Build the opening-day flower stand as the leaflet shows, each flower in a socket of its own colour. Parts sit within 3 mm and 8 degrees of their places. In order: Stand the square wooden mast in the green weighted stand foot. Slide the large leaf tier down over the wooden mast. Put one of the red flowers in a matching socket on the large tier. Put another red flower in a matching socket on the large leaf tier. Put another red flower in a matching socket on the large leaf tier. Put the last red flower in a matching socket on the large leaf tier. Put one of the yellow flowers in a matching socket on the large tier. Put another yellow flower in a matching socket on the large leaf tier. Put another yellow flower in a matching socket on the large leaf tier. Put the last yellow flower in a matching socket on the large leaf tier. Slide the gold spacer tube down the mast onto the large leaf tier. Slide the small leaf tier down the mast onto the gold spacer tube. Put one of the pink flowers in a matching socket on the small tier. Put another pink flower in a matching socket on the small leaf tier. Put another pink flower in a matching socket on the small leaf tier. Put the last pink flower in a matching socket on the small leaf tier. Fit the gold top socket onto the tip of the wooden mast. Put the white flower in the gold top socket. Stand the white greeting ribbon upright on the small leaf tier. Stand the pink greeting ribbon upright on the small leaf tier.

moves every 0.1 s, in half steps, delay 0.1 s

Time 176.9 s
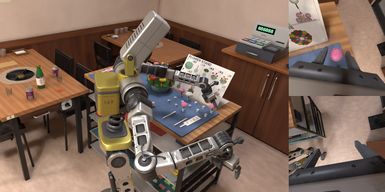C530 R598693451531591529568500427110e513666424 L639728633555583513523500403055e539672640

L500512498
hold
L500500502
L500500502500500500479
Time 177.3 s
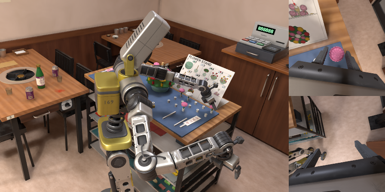C530 R598693451531591529568500427110e513666424 L639731633555583513522500403055e539674639

L500500500
hold
hold
L500498500500500500490
L500490500500500500490
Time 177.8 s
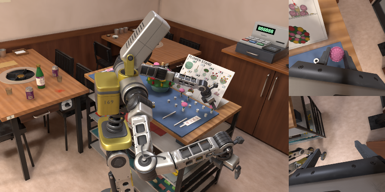C530 R598693451531591529568500427110e513666424 L639731633555583513522500403041e539674639

L500478500500498500490
L498466502e501476514
L495456505e497474521
L482454518
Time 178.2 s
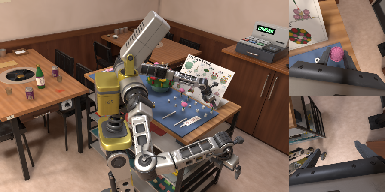C530 R598693451531591529568500427110e513666424 L639727633555583513523500403041e539672640

L465456536
L449458556
L435460568
L428462573498498500500
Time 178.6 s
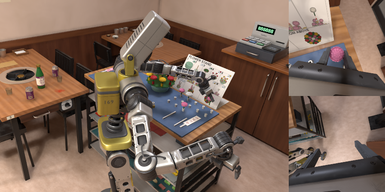C530 R598693451531591529568500427110e513666424 L631717642555583513523500403041e529668655

L428460573
L428460573500498502500
L429462575e425474551
L429462575e424474546
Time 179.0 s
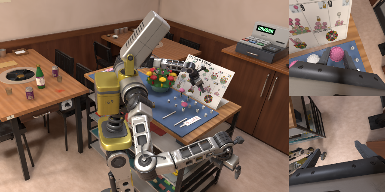C530 R598693451531591529568500427110e513666424 L615708658554583514525500403041e513663668

L429460575500498500500e423474540
L429460575e423476533
L431460575e424476527
L430460573e429472522
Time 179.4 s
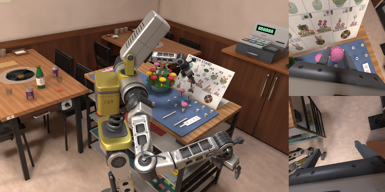C530 R597693451531591529568500427110e513666424 L602700672554583515526500403041e501659674

L428460573500498500500
L429460575
L429460575500498500500
L429460575
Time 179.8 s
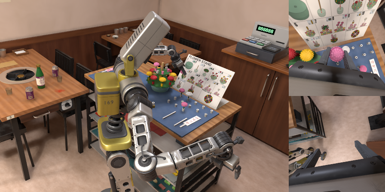C530 R598693451531591529568500427110e513667424 L587692688554582515526500404041e485654678

L430462573500498500500
L434464570
L440468562500498500500
L454482549
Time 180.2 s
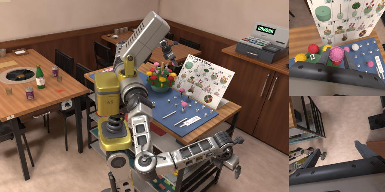C530 R598693451531591529568500427110e513667424 L572684703555582516527500404041e473650678

L469500534
L484516518
L493522508
L500514500
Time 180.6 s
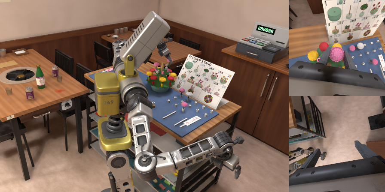C530 R598693451531591529568500427110e513667424 L564683711554582516528500404041e467649678

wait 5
L500500500
hold
hold
L500504500
L500506500502500500500
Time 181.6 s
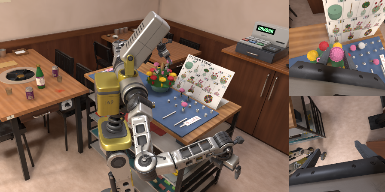C530 R598693451531591529568500427110e513667424 L564684711554582516528500404041e467649678

L500506500
L500506500502500500500
L500508500
L500508500
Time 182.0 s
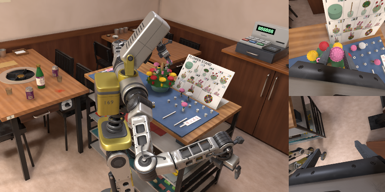C530 R598693451531591529568500427110e513667424 L564686711555582517528501404041e467649678

L500510500
L500512500
L500518500
L498522500
